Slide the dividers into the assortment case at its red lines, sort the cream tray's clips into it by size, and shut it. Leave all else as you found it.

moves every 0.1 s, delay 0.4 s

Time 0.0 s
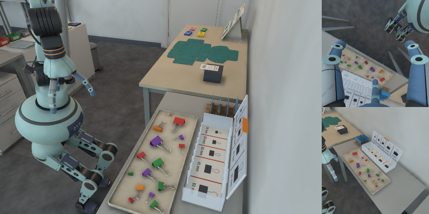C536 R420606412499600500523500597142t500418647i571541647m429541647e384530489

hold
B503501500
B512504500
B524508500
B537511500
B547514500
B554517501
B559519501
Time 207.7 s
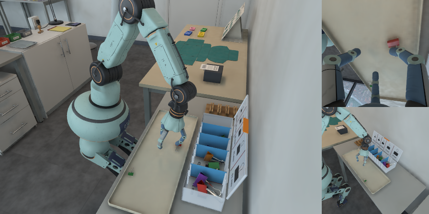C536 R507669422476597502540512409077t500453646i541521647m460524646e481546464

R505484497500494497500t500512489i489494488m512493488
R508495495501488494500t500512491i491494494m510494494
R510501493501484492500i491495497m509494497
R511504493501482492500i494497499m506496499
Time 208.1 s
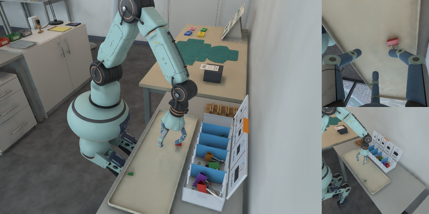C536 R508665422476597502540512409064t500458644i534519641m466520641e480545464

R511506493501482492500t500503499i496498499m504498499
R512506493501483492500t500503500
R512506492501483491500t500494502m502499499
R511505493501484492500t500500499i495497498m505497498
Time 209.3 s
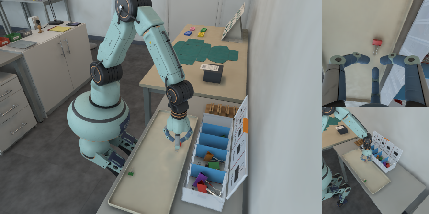C536 R518667416500600500581500442026t500477632i518510632m482510632e478544463

R499526501500515500500i496498500m504498500
R499520500500511500500t500503500i496497500m504497500
R499513500t500503500i496497500m504497500
R500507500500502500500t500503500i496497500m504497500
Rt500504500i496498500m504498500
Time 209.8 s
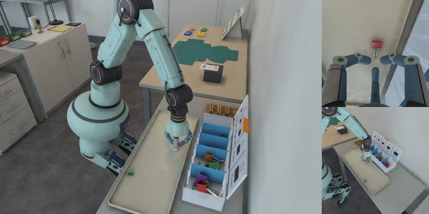C536 R517672416500600500574500433022t500482632i517510632m484510633e480546461

Rt500504500i496498500m504498500
Rt500504500i496498500m504498500
Rt500504500i498499500m500501500
Rt500501499i498499498m502499498
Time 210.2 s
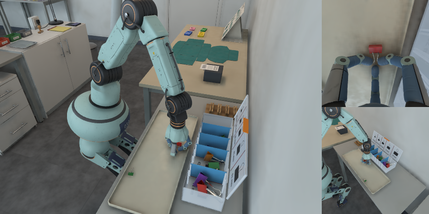C536 R517678416500600500567500426013t500485632i512507632m488507632e483549458

Rt500502498i495497496m505497496
hold
hold
R502485502m505498497
R505468504
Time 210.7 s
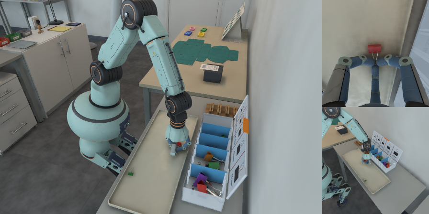C536 R517678416500600500567500425007t500489632i510506632m490506632e483549459

R512458509500502500500
R521456514500504500500
R532464517500505500500
R541473517500505500500
R547486516501505500500
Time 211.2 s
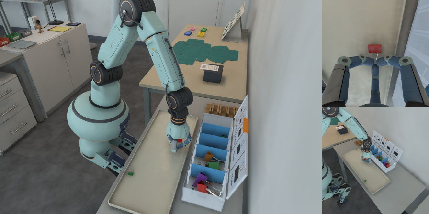C536 R518672417500600500567500425006t500488632i510506632m491505632e480546462

R548497513501505500500
R536510509
R521517505500501499500
R508513502500501499500
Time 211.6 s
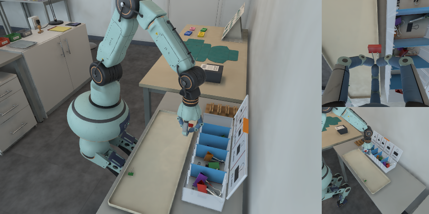C536 R531656423500600499561500421006t500488632i510506632m491505632e478543469

hold
hold
Ri496497497m503499498
Ri497498498m503499499
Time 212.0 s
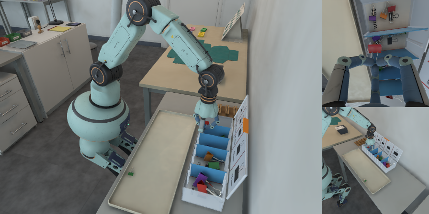C536 R547659427499600500557500418006t500488632i510506632m491505632e487548467

R500499500t500501499i499499499m501500499
R500497500t500499500i501501500m499501500
R500492500t500496500i503502500m497502500
R500487500t500494500i505503500m495503500
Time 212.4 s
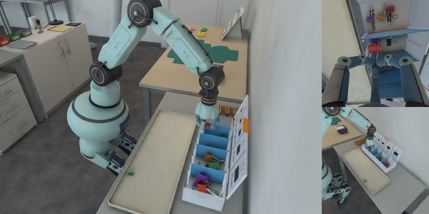C536 R547660428500600500557500418006t500488632i510506632m491505632e488549467

R500488500t500492500i507504500m493504500
R500491500
Rm496502501
hold
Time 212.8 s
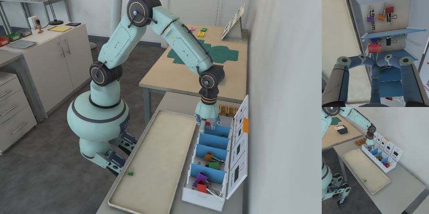C536 R547658428500600500557500418009t500487632i511506632m490506632e487548468

hold
hold
hold
R486500493500501501500t500489501i510506501m489506501
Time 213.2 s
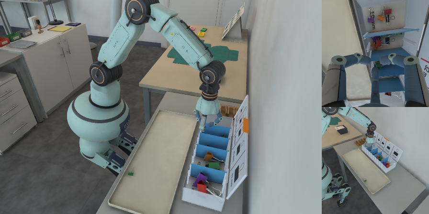C536 R547654428500600500557500418024t500479632i517510632m483509632e485547468

R471500487500502502500t500485507i521512514m479512514
R460500483500503503500t500477514i521512514m479513514
R455500481500504504500
R453500479500504505500i506503503
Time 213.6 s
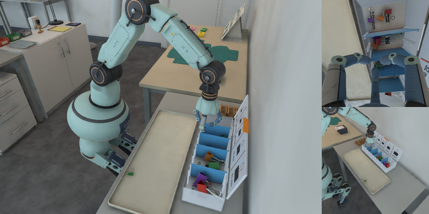C536 R547654428500600500557500418025t500479632i518510632m483510633e486547468

R452500479500504505500m498501500
R452501479500504504500
R454501480500504504500t500499500
R453500480500504505500t500499500
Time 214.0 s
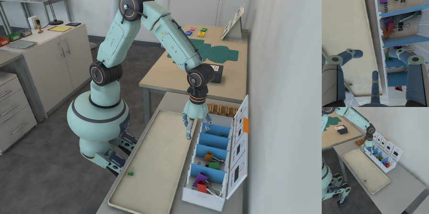C536 R531654421496600500553502415073t500456645i539523646m461523646e479544468

R453500479500504505500
R453501479500504505500
R453501480500504505500
R453501480500504505500
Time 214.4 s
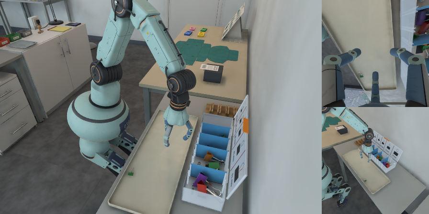C536 R508654411490599501547506412078t500453647i541523647m459524646e472541466

R453500480500504504500
R453500479500503504500
R454501480499503505500
R460501482499503504500
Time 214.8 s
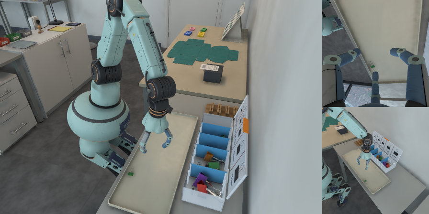C536 R490655403484599502542509410078t500453647i541523647m459524646e469540463

R468500486500503503500
R482500492
R494500497
R500500500499500501500
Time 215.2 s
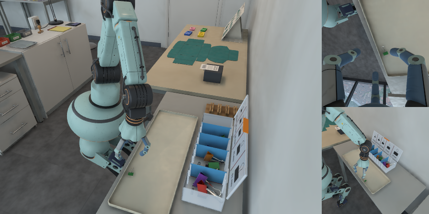C536 R469655395479598504537511408078t500453647i541523647m459524646e465540458

hold
hold
hold
R502512500
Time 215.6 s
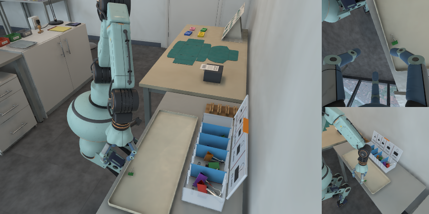C536 R460655391477597505534512407078t500453647i541523647m459524646e463541455

R503524500500499500500
R503530500
R503528501500499500500
R502524501
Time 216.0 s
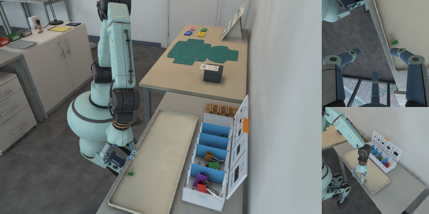C536 R460655391476597504534512407078t500453647i541523647m459524646e463541456

R501519500
R500513500
R501507500
R503503500i501501500
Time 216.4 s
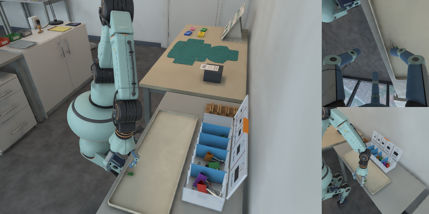C536 R462666391476597504535512407078t500453647i541523647m459524646e465545450

R507503499
R512502498i504502501
R515501498i507504501
R514501499i508505501
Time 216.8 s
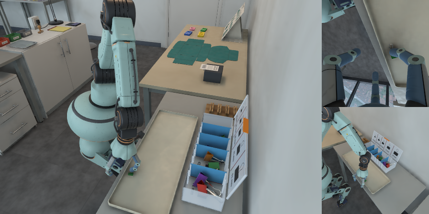C536 R462672391477597504535512407077t500453647i539522646m459524646e467547446

R510500499i509505501
R504495499i510506501
R500490500i510505501
R498491500i504502501
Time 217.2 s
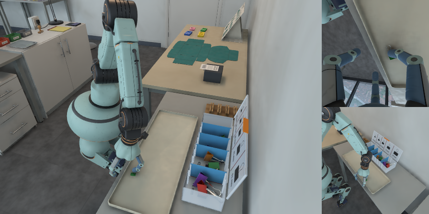C536 R466672391477597503535512407074t500453647i536521646m459524646e468548446

Ri498499500
R500499500i495498500
hold
Ri498498500
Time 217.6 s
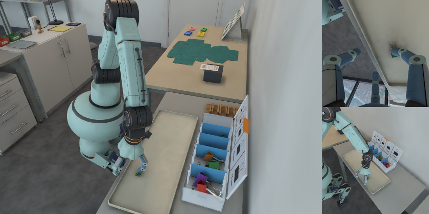C536 R469670390476597503535512407081t500453647i545526647m459524646e469548447

hold
R501494500t500509494i490494491m510494490
R502484499t500512490i489494490
R504483498500496498500t500512488i488493487m512493488
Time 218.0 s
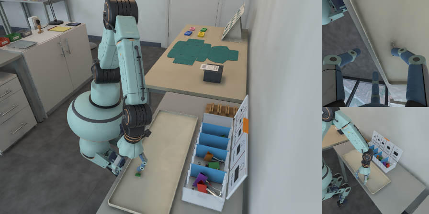C536 R468669390476597504535512407079t500453647i542525647m459524646e468547448

R508491497500491494500t500511491i490494492m509495493
R511500495500487491500i497498496m504498497
R513505494500485489500t500505498i497499499m502499499
R514507493500485489500t500502501m501499499
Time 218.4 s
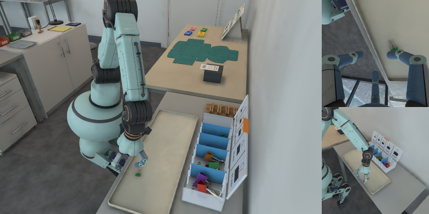C536 R469664390477597503536512407057t500463639i531518639m469518638e468546449

R515508493500485489500t500494505i495497498m505497498
R512506495500489491500t500493504i498499500m502499500
R505502498500495496500t500502498
R501500500t500506496
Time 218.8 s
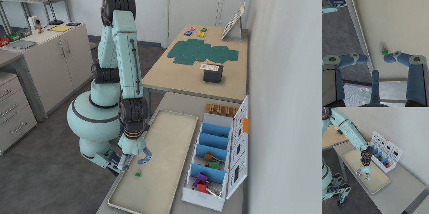C536 R474665388490600500555506416041t500473633i525515633m475515633e466545451

R500500500
hold
hold
R501514500500496500500t500504500i496497500m504497500
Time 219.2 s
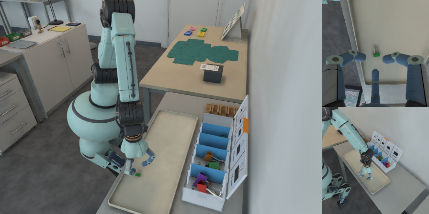C536 R479667386500600500565500424039t500470635i523513632m477513632e466546449

R502526500500493500500
R502527499500493500500t500504500i496497500m504497500
R501520500500495500500t500503500i496498500m504498500
R500512501t500503500i496498500m505498500
R500507500500499500500t500503500i495498500m505498500
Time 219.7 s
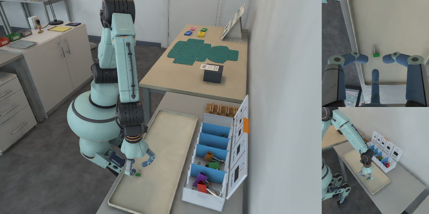C536 R479669386500600500567500426035t500474633i522513633m478513633e466547447

R500503500t500504500i496498500m504498500
Rt500504500i496498500m504497500
Rt500504500i496497500m504497500
Rt500504500i496497500m504497500
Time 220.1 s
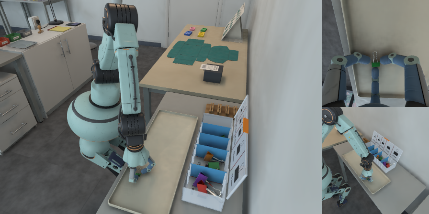C536 R479678386500600500572500431024t500479633i517510633m483510633e469551442

Rt500502500i500501500m500501500
Rt500501499i497499498m503499498
Rt500501498i496498497m504498497
hold
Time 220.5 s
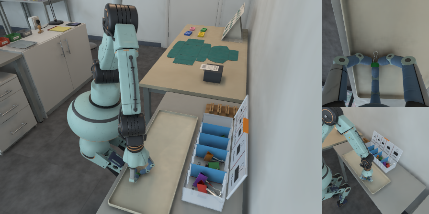C536 R479678386500600500573500431015t500483633i513508633m487507633e469551442

R501499500
R503486503i497499499
R508474509
R520475522500501500500
R532483533
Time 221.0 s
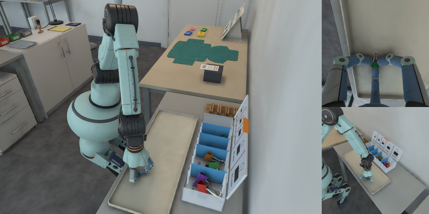C536 R479678386500600500573500431014t500484632i512507632m488507632e469551442

R538489538500501500500
R537490539501501499500
R536489539501501499500
R536489538
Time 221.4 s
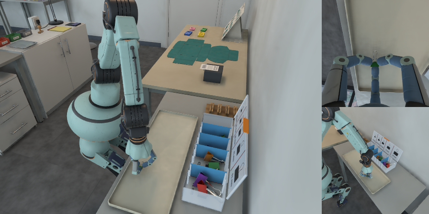C536 R483670391500600500572500431013t500484632i512506632m488507632e468546449

R538489539501501500500
R537490538501502500500
R537490539
R537489538501501499500
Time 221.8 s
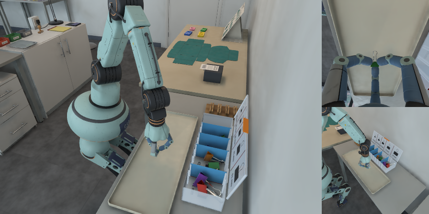C536 R499666407500600500571500430013t500484632i512506632m488507632e471542461

R537489538501501499500
R538490537
R542493532501501499500
R547496526t500501500i496501498
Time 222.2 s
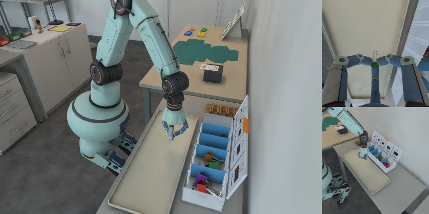C536 R516661424499600499570500428013t500484632i512506632m488507632e473540470

R551498519501501500500
R550501514500501500500
R537508509500501499500
R523513505
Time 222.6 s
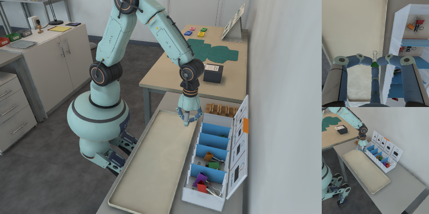C536 R535657441500600500569500427013t500484632i512506632m488507632e479541475

R510509502
hold
hold
hold
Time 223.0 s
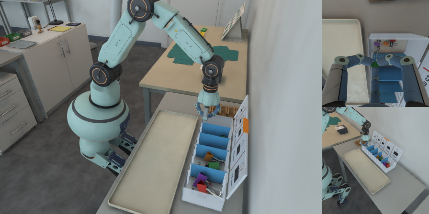C536 R553658446499600499568500426013t500484632i512506632m488507632e488547475

R500499500i497501499m503498499
R500498500i499500500m501499500
R500495500t500499500i501500500m499501500
R500493500t500496500i503501500m497502500
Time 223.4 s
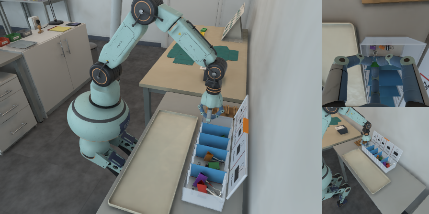C536 R555660447500600500567500426013t500484632i512506632m488507632e490548474

R500495500t500494500i505502500m495503500
Ri507504500m494504500
hold
hold
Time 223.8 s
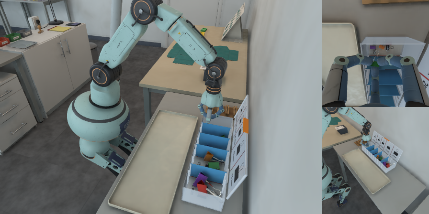C536 R555659447500600500567500426013t500484632i512507632m487506633e489548474

hold
hold
hold
hold
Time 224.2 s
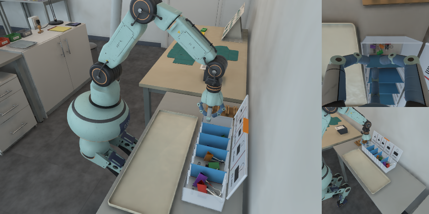C536 R555658447500600500567500426026t500478632i518510632m482510632e489547474

R500495492498493499500t500490501i509506501m491505501
R500489485496485498500t500486508i515510512m484509512
R499487483496482498500t500478514i520512514m480512514
R499487483496482498500
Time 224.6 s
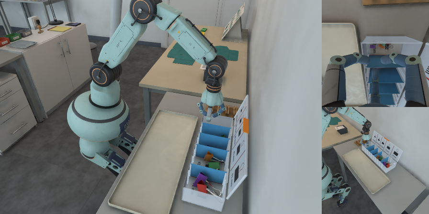C536 R555658447500600500567500426029t500478632i520511632m481511633e489547474

R500487482495482498500t500490506i507504504
R500486482495482497500
R500487482495482497500
R500487482495482498500
